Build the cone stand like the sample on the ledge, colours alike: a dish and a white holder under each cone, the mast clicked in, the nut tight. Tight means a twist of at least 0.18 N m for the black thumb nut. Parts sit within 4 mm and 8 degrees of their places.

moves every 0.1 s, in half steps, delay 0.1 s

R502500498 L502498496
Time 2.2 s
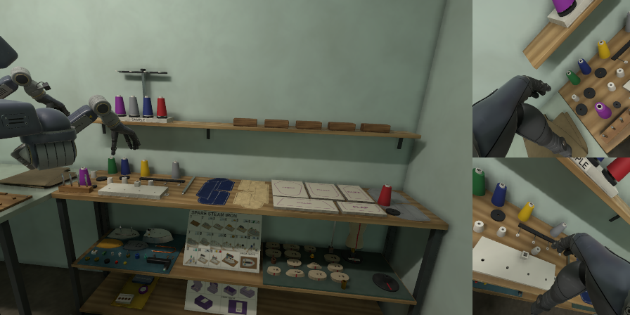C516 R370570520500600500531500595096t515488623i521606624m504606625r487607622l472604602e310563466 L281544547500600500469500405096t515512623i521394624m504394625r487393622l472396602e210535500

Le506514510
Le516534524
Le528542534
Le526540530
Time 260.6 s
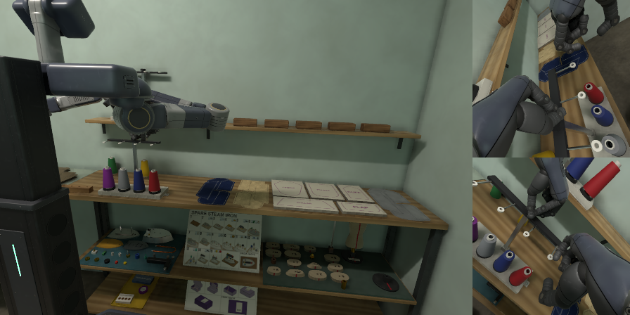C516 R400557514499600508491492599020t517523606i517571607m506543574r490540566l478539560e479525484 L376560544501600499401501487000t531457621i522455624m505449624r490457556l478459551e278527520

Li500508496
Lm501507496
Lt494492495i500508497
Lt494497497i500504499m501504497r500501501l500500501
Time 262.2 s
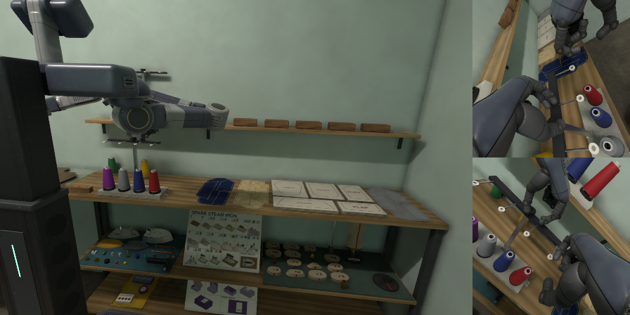C516 R400557514499600508491492599020t517523606i517571607m506543574r490540566l478539560e479525484 L377559542501600499401501487030t520474624i523429626m506430625r490460565l479461559e278526520

L482508520502498502500t482504500i501501500
L482508522t481506499
L484508520t479507499
L486508518t478508498
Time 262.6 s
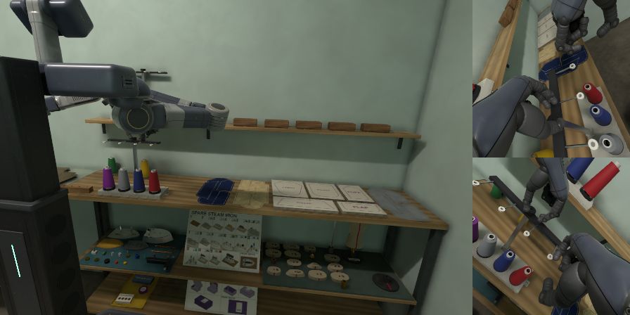C516 R400557513499600508491492599020t517523606i517571607m506543574r490540566l478539560e479525484 L375558543501600499401501486027t520472625i524430626m506430625r490460566l479461559e277526520

Lt477509498
L488510516502474502500t476510498
L490510518502440502500t476510498
L494506510500420500500t482506497e490450494
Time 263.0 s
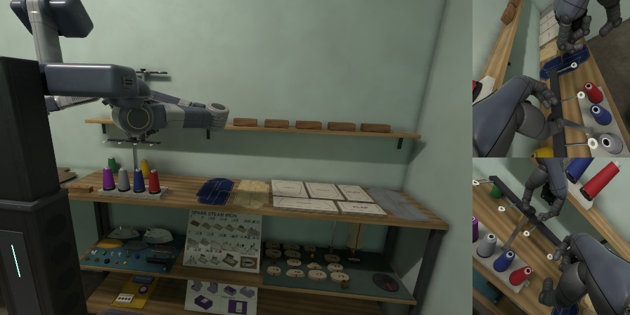C516 R400557513499600508491492599020t517523606i517571607m506543574r490540566l478539560e479525484 L374559544500600500402500478032t512477625i524430626m506430625r490460566l479461559e276525519

L498498496500416500500t509498501e502436500
L500496492502414500500t517495502
L502498492502412500500t517495502
L502500496500410500500e566458527
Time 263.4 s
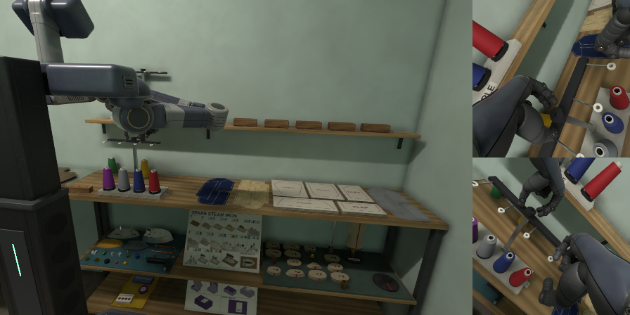C516 R399557514500600508491492599020t517523606i517571607m506543574r490540566l478539560e479525484 L373560546500600500434500425035t505480624i524430626m506430625r490460566l479461559e277514519

L500500500500408500500t504498500
L498500502500408500500e590470525
L498498498500408500500
L500498496500430500500
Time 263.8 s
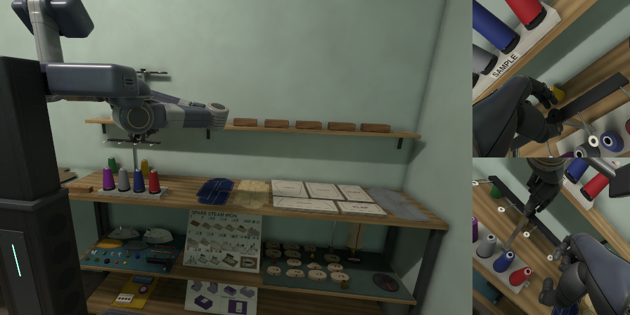C516 R400557514499600508491492599020t517523606i517571607m506543574r490540566l478539560e479525484 L373560546500600500495500400032t514477625i524430626m506430625r490460566l479461559e293506525

L500498496500466500500
hold
hold
L498500498
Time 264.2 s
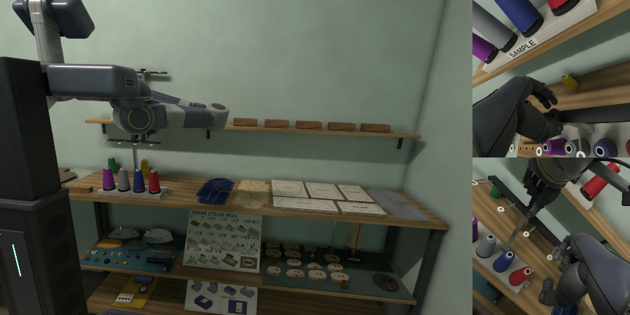C516 R400557514499600508491492599020t517523606i517571607m506543574r490540566l478539560e479525484 L373559546500600501528501404031t515476625i524430626m506430625r490460566l479461559e302505527

hold
hold
hold
hold
hold
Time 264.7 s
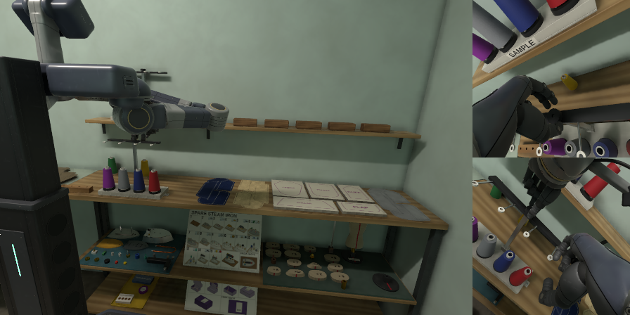C516 R400557514499600508491492599020t517523606i517571607m506543574r490540566l478539560e479525484 L373560546500600500527500404031t515476625i524430626m506430625r490460566l479461559e303505527

L496500498
hold
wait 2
Lt500498500i500506500m500505500
L498500496
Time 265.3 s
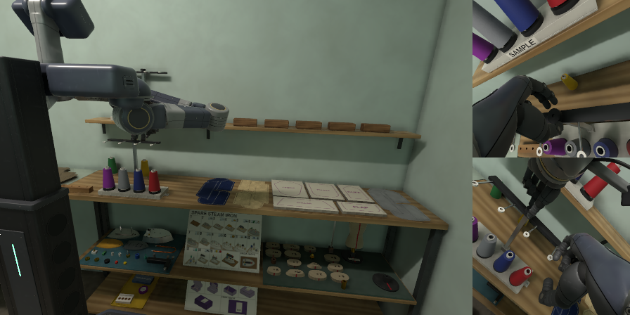C516 R400557514499600508491492599020t517523606i517571607m506543574r490540566l478539560e479525484 L373560546500600500527500404031t515476625i524430626m506430625r490460566l479461559e302505527

Li500506500m500505500
Li500506500m500505500
Li500506500m500505500
Li500506500m500505500
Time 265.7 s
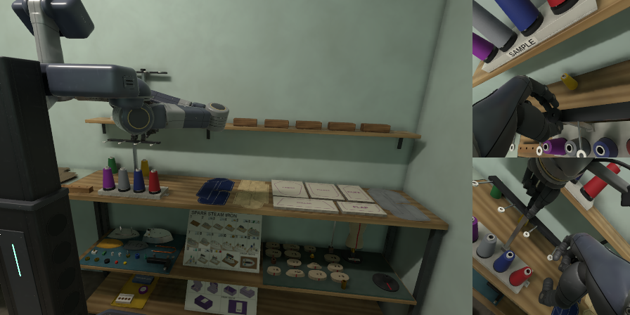C516 R400557514499600508491492599020t517523606i517571607m506543574r490540566l478539560e479525484 L373560546500600500527500404023t516475625i524438626m506437625r490460566l479461559e302505527

Lt500497500i500503500m500501500
Lt500488497i499505498m500504498r500500499
L498500496t501478494i498508496m500507496r500500497l500500497
L498500496500504500500t502472491i497512495m500511495l501500497
L498498498500530500500t502475491r500500497e470496494
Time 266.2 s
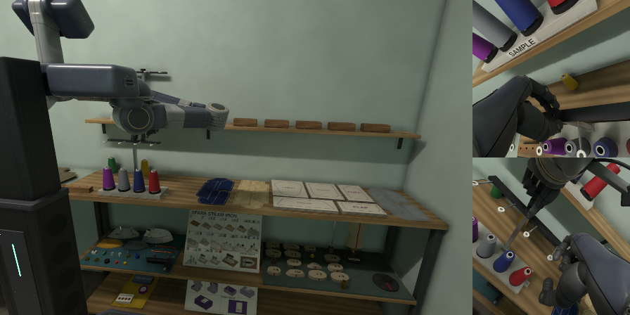C516 R400557514499600508491492599020t517523606i517571607m506543574r490540566l478539560e479525484 L373560546500600500527500404019t516474625i524441626m506438625r490460565l478461559e302505527

L498498498500556500500t501475492i498513496m499512495r500500497l501499498
L498498498500568500500i498514495l501499498
L498498498500572498500t497475492r500500497l500500498e426516479
L500498498500574498500t494475491m500509496r500500497l500500498
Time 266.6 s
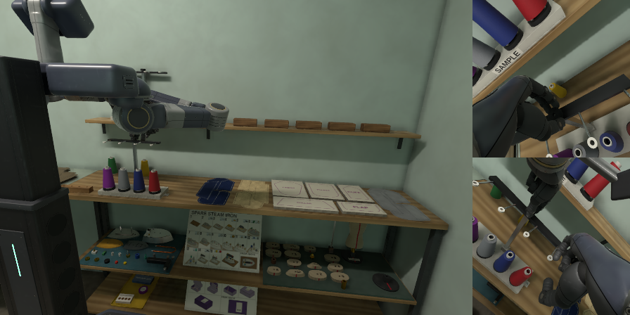C516 R400557514499600508491492599020t517523606i517571607m506543574r490540566l478539560e479525484 L373560546500600500486500401017t522472625i524440626m505441625r491460561l479460555e292506525

L500498496502574500500
L500498496502572500500t490475491r499499498l500499498e444532478
L500498498500568500500
L500496498500542498500t487477492i497515494l500499498
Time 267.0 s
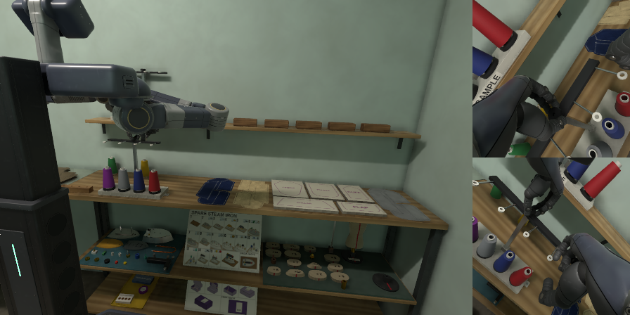C516 R400557514499600508491492599020t517523606i517571607m506543574r490540566l478539560e479525484 L373560545500600500443500418016t524471624i524440626m505441625r490460558l479460553e279512520

L500498498502516498500t485477492r500499499
hold
Lt483477491r500499499l500499499
hold
hold
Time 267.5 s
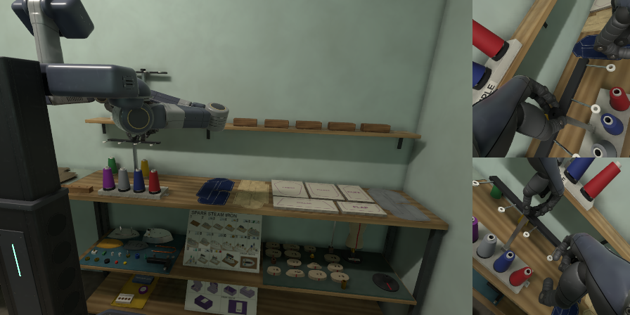C516 R400557514499600508491492599020t517523606i517571607m506543574r490540566l478539560e479525484 L373560545501600501429501430016t524472624i523439626m505442625r490458556l478458551e275515518

Lr500498499
hold
L500496498
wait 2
R536496492t499492502i499508502 L502498498t493488497i499508498m501504498
R572494487t498487510i498516514 Lt501500500i500501500m500501500
R586494483t499483516i499516517 L502498496500502502500t500501500i500498500m500498500
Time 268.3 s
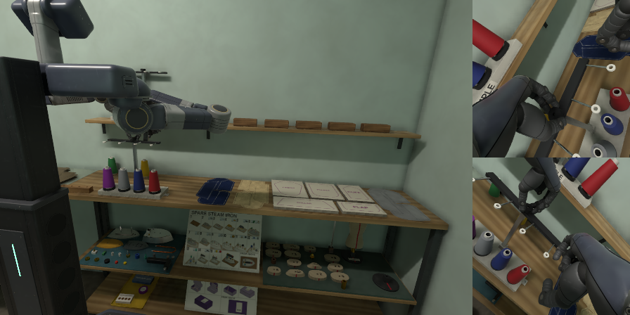C516 R402557514500600508491492599022t517521607i517573608m506543574r490540566l478539560e482527480 L373560546501600500429501430017t524472624i524439626m505442625r490457555l478458550e276515518

R588494485t500486515 L502492496t498503500i499497500m500496500
R586492487t501492508i500505505 L500472496t497504500i499496500m500495500
R578492487 L492452494500498500500t496507500i500490500m500490500r500501502l500501501
R546496490t500499501 L468452478500490500500t494514500i500484499m500482500r500504504l501502505
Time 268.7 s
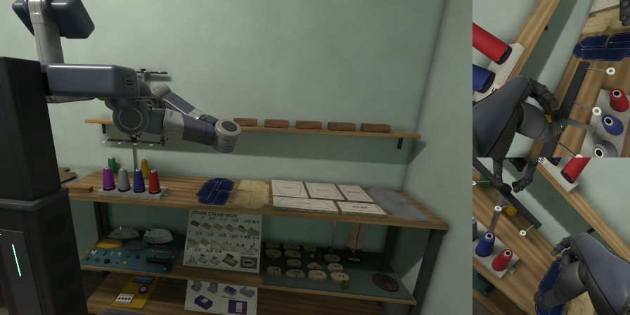C516 R422555511499600508491492599049t516503624i515590625m506543574r490540566l478539560e491538452 L374557545500600501428500430024t524475624i523436626m505438625r490457555l478458550e276514519

R514498496t500499500 L444462464500482500500t494520500i500478499m501477500r500501505l500502504
Rt499499500 L426478455498478500500t494519500i500480499m501479500r500501503l501502506e448498460
L420492449498478500500t496511500r500500506e442522458
L420500447500478500500l501501504
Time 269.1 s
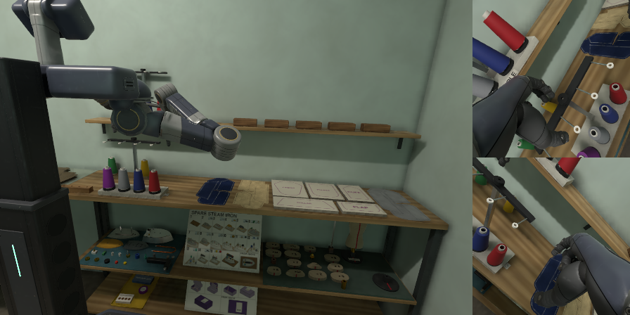C516 R428555510499600508491492599050t516502624i515592625m506543574r490540566l478539560e491542444 L361549537500600500439500421070t517496625i523411625m505412625r490459561l478461556e268510512

L422504449500478500500m501498500r500500504
L422508447498478502500r500500502
L422510447498478502500l500500501
L422514449500476500500
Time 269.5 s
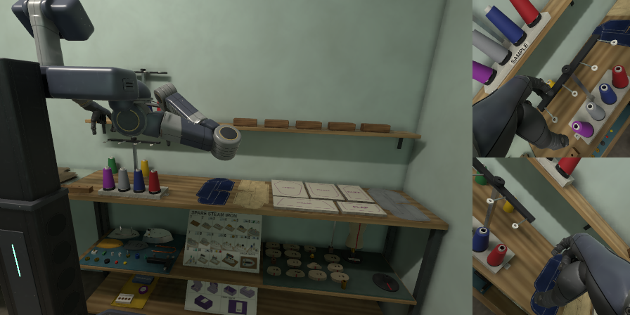C516 R428555510499600508491492599051t515502625i515592625m506543574r490540566l478539560e491542444 L344550526500600500453501412075t515498625i523408625m506409625r490460565l479461559e255514500

L428514453500478500500e451518418
L456508470498488500500
L484502488
hold
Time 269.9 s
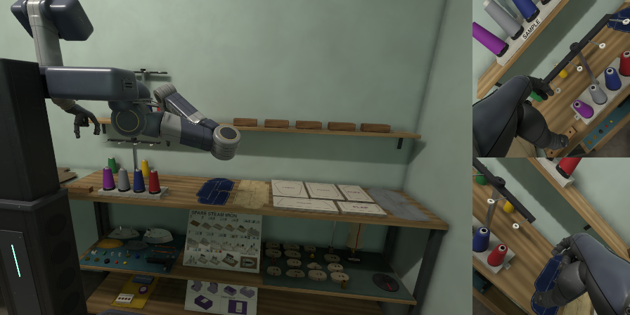C516 R427555510499600508491492599051t515502625i515592625m506543574r490540566l478539560e491542444 L332552519501600501464501407075t515498625i523408625m506409625r490460566l479461560e245518484

L502500500500500502500
hold
hold
hold
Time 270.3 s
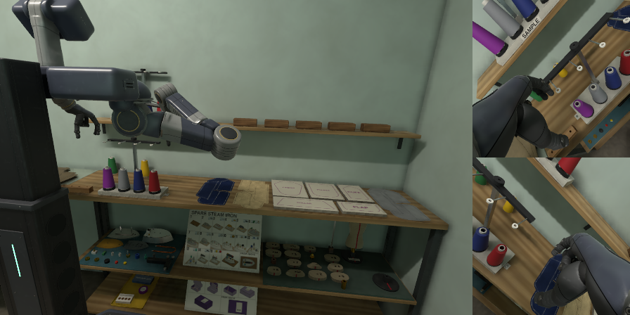C516 R428555510499600508491492599051t515502625i515592625m506543574r490540566l478539560e491542445 L332552519500600500464500407075t515498625i523408625m506409625r490460566l479461560e245518485

hold
hold
hold
hold
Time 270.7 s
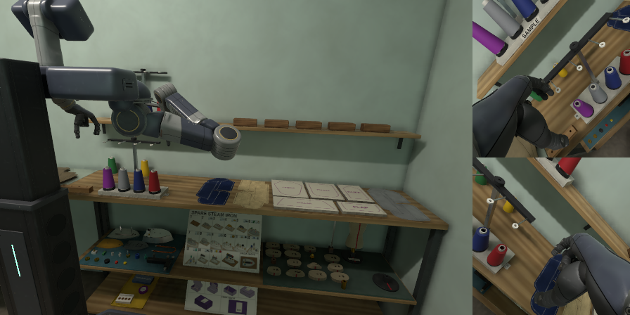C516 R428555510499600508491492599051t515502624i515592625m506543574r490540566l478539560e491542444 L332552519500600500464500407075t515498625i523408625m506409625r490460566l479461560e245518485

hold
hold
hold
hold
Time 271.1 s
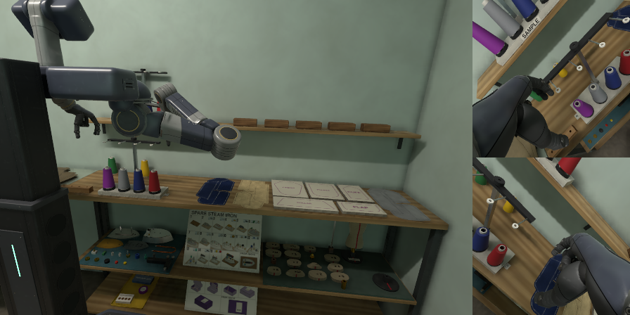C516 R428555510499600508491492599051t515502624i515592625m506543574r490540566l478539560e491542444 L332552519500600500464500407075t515498625i523408625m506409625r490460566l479461560e246518485

done
